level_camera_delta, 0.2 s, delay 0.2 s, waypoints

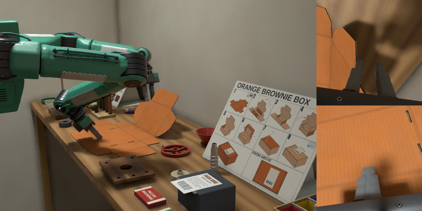R -260 502 1498, 53 80 29, 46 1 -89, 0. L -52 413 1764, 12 97 -21, 83 2 56, 23. Base. Camera 521, -1 24 97, 100 3 0

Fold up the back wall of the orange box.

R504511501500500502500 L437487465489518508501 B500501500
